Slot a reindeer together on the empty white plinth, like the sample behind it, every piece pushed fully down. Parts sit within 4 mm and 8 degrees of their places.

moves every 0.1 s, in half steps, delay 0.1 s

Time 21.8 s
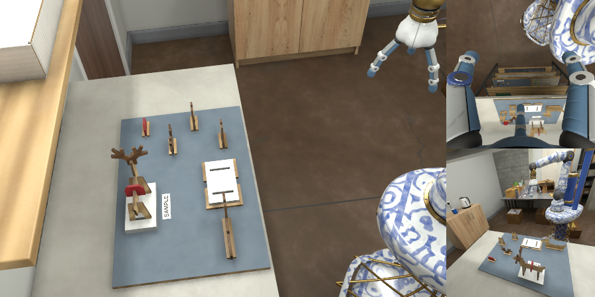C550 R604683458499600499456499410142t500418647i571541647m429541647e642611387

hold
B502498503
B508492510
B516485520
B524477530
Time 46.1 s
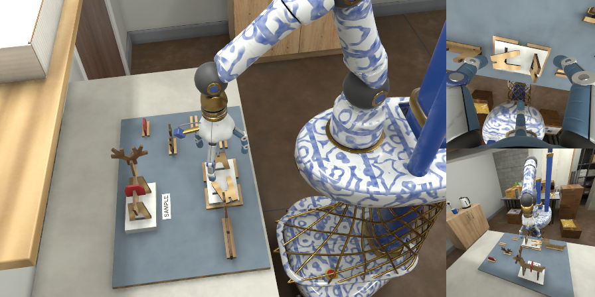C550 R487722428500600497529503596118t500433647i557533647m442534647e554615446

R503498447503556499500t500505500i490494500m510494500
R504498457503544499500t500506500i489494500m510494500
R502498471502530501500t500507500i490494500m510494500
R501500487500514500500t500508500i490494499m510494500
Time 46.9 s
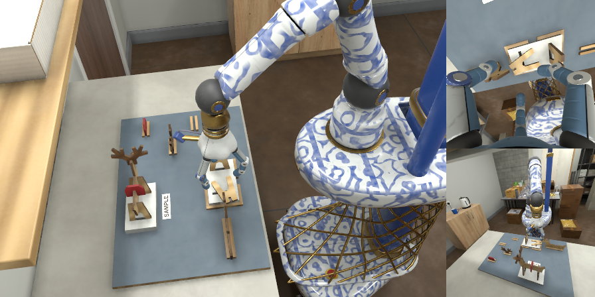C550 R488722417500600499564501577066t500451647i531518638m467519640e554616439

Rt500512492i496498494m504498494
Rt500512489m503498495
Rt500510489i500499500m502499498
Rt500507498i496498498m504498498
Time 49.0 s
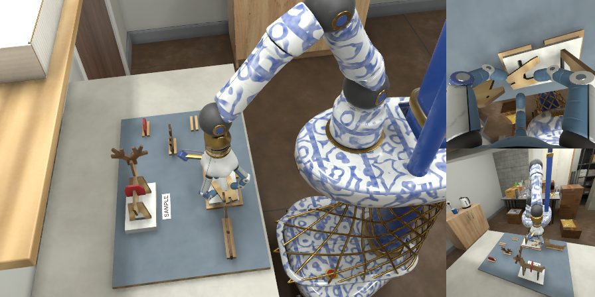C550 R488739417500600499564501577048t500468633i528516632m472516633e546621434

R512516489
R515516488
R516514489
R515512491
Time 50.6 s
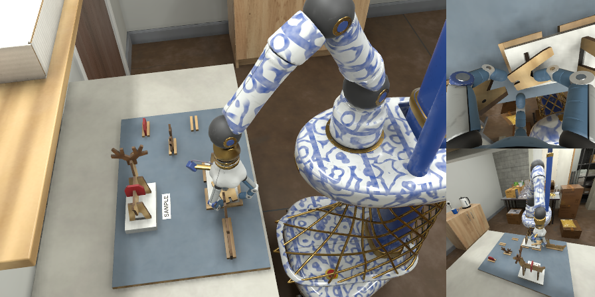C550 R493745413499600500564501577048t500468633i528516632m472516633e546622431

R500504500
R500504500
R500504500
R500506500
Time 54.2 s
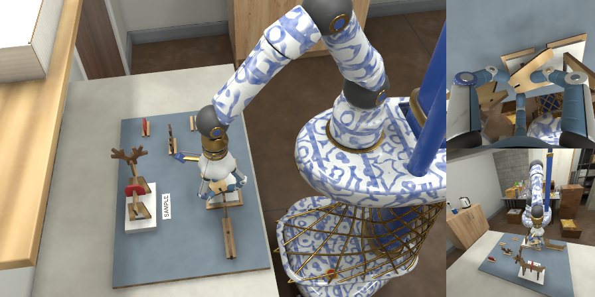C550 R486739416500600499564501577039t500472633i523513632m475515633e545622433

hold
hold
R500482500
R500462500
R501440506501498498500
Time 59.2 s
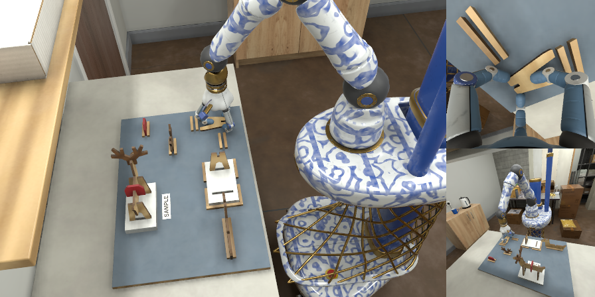C550 R487751486500600499446501584039t500472632i522513631m474515633e534625466

Rt500498500i501501500m499501500
Rt500497500i502501500m498501500
Rt500497500i503502500m497502501
Ri504502500m498501500
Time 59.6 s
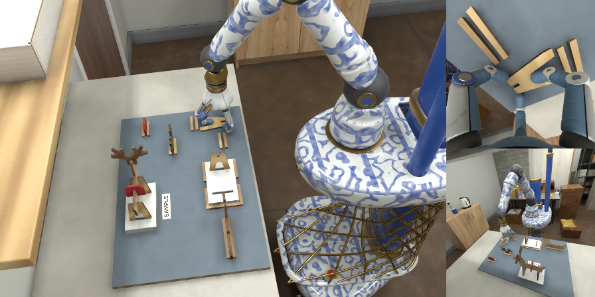C550 R487751486500600499446501584044t500470632i524514632m473516633e534625466

Ri503502501m500500499
Rt500499500
Ri501501501
Ri501500500
hold
Ri501500500
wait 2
R500482500
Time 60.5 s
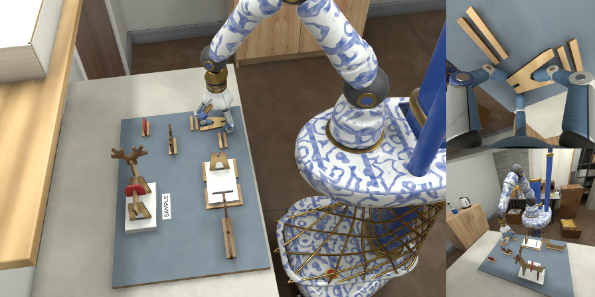C550 R487751486500600499446501584047t500468632i527516632m473516632e534625466

R502466501
R503458499
R500462500
R500476500
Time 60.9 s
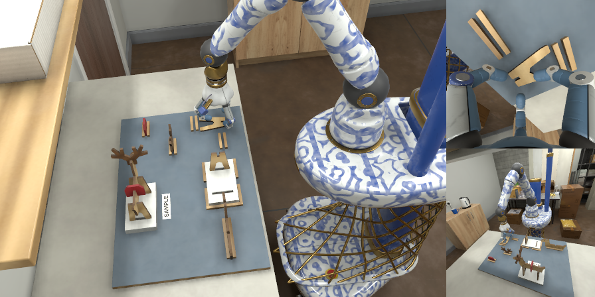C550 R487746486500600499445500584047t500468632i527516632m473516632e538622465

hold
hold
hold
Rt500498502i502501502m498501502
Rt500489509i511506510m489506510
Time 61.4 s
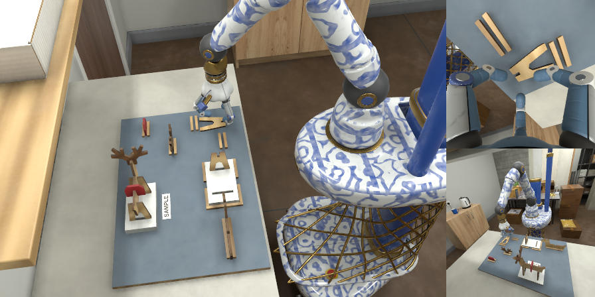C550 R487743486500600499446501584047t500468632i527516632m473516632e540621465

Rt500472515i527515515m473515516
Rt500461513i536521513m464520513
Rt500466506i532519505m468518505
Rt500477499m481511499
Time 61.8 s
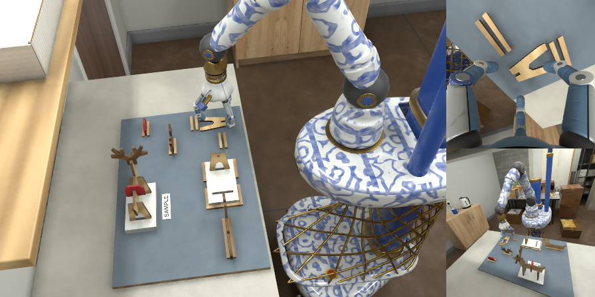C550 R487743486500600499446501584115t500436648i557533649m443533648e540621465

Rt500487498i509505498m491506498
hold
hold
hold
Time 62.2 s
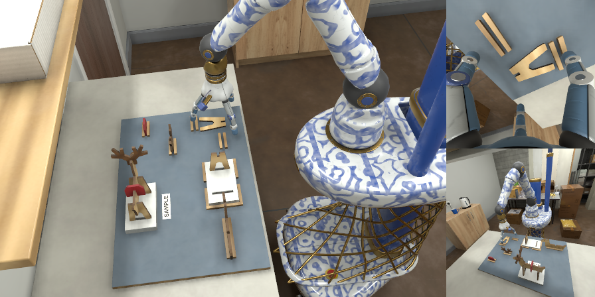C550 R487743486500600499446501584142t500418647i571541647m429541647e540621465

R502498501501512503500t500510500i495497500m505497500
R504498500498528506500t500513500i490494500m510494500
R507496500496550510500t500512500i490494500m510494500
R509494501494568513500t500508500i491495500m510494500
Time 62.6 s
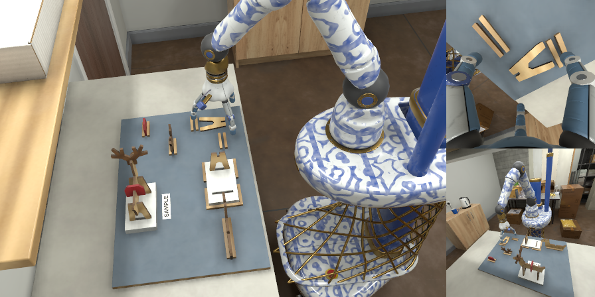C550 R488742486498600499454500589135t500426647i566538647m434538647e541621464

R512494500491578513500t500506500i491495500m510494500
R513492501489582514500t500505500i491495500m510494500
R513492501487584513500t500505500i491495500m510494500
R512490500484584514500t500506500i491495500m510494500
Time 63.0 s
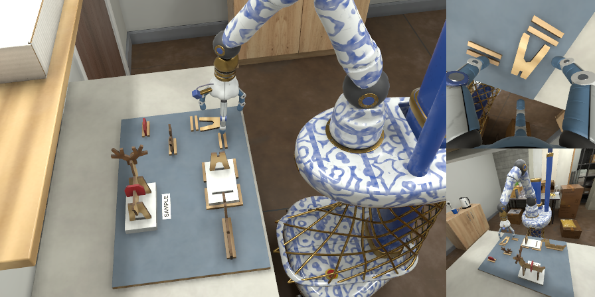C550 R489741486487599498507503600111t500435647i555531647m446531647e546618463

R512492500481582514500t500507500i491495500m510494500
R513492501480582513500t500508500i491495500m510494500
R512494503477582514500t500508500i490494500m510494500
R511496502475580513500t500508500i490494500m510494500
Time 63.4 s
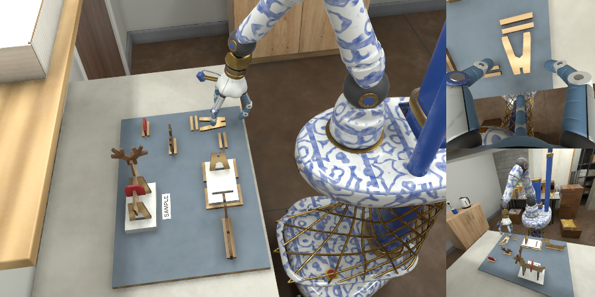C550 R492739486475597496562519576089t500443647i545526647m458524647e552615463

R511498502474576512500t500508500i490494500m511494500
R511500502472570511500t500508500i489494500m511494500
R509502501477554509500t500511500i489494500m511494500
R506504502487534506500t500512500i489493500m511494500
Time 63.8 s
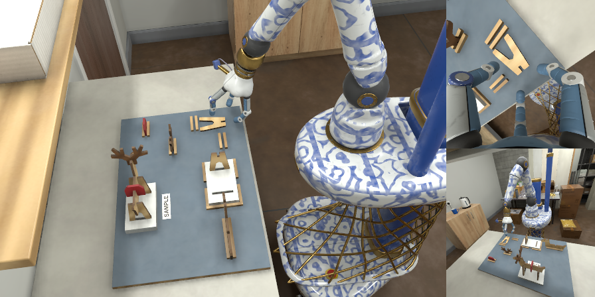C550 R494739487463593495591537520061t500454647i531518647m471517647e557614465

R502504501493516503500t500513500i489493500m511494500
Rt500513500i488493500m511494500
Rt500513499i488493499m510494499
Rt500513499i494497499m505497499
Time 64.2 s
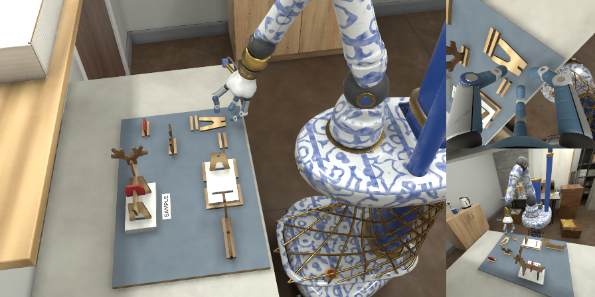C550 R494740487461592496591540508035t500468647i520511647m482511647e557614465

Rt500513499i494497499m504497499
Rt500511500m502499500
Rt500501499i494497498m505497498
Rt500501500i499499500m501500500
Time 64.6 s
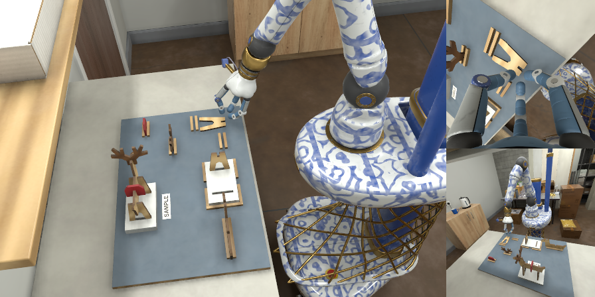C550 R494740487461592495591540509014t500483646i512507647m488507646e557614465

hold
Rt500505499i497498498m503498498
Rt500501501i501501501m499500501
Rt500501500i499500500m501500500
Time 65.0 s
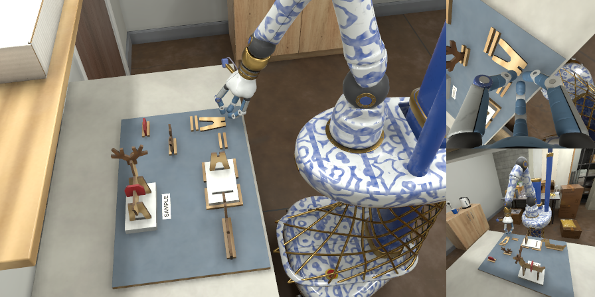C550 R494739487461592495591540509010t500485646i510506646m490506646e557614465

R500502500t500500501i502501502m498501502
R498512499t500502499i498499499m502499499
R496522500501500498500t500505498i494496497m506496497
R496528500503502499500t500501500i501500500m499500500
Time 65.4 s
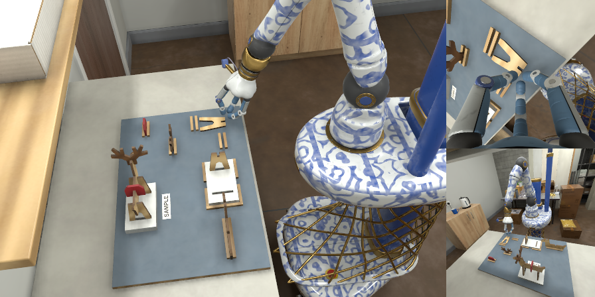C550 R494741487461592495592539509008t500487646i510506646m490506646e554615466

R497526501
R500514500
R500504500
hold
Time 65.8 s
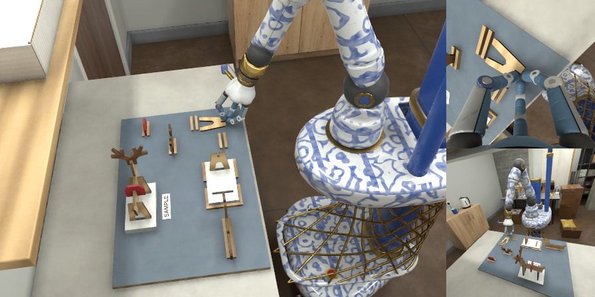C550 R494746487461592497592539509008t500487646i511506646m489506646e551616468

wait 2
R499500502
hold
R500502500
R500504500
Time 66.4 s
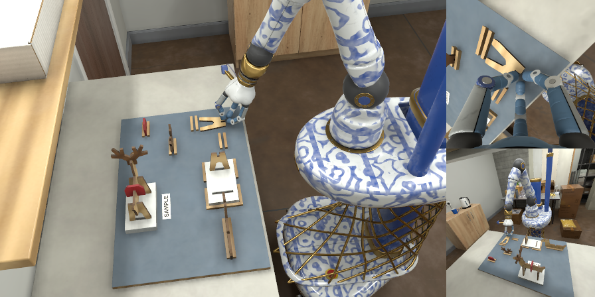C550 R494746487461592497592539509009t500487646i511506646m489506646e551616468

hold
R500502500
R501504498
hold
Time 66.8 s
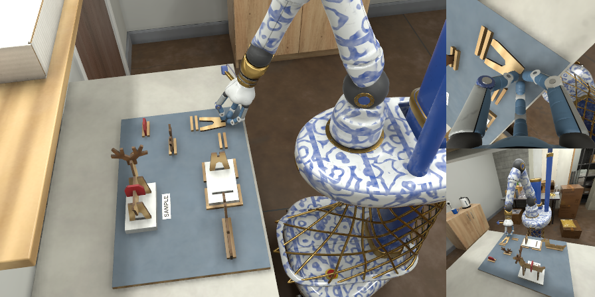C550 R494746487461592497592539509009t500487646i511506646m489506646e550617468

R500504500
hold
R500502500
R500502500i500501500
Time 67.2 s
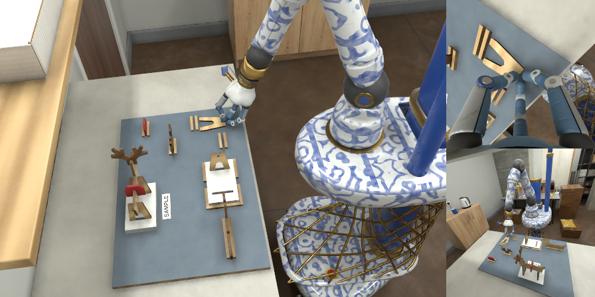C550 R494747487461592497592539509009t500487646i511506646m489506646e550617469

R500500500
Rm500501501
hold
Ri501501501
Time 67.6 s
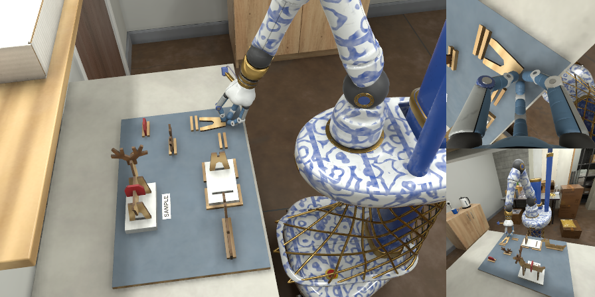C550 R494747487461592497592539509009t500487646i511506646m489506647e550617469

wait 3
Rm499502500
hold
hold
R497498501
hold
R496500500
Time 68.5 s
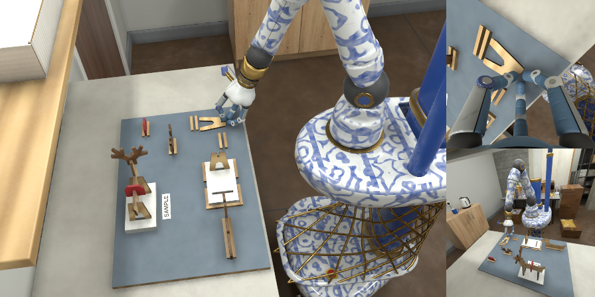C550 R494747487461592497592539509010t500487646i511506647m489507646e550617469

R496500500m500499500
R496500500
R496500500
R496500500
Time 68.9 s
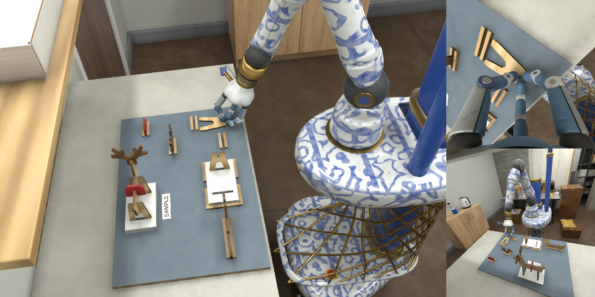C550 R493747487461592497592539509010t500487646i511506647m489506646e549617468

R496500500
R496500500
R496500500
R494500498
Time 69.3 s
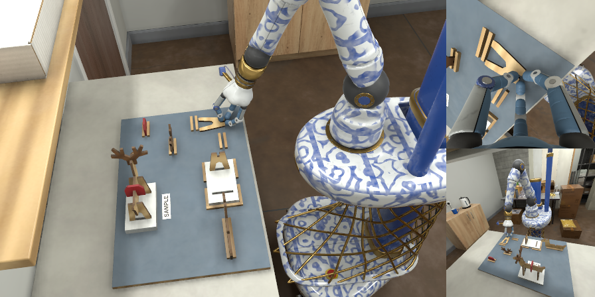C550 R492747487461592497592539509010t500487646i511506647m489506646e549617468

hold
R496500500
R494500501
R500500500
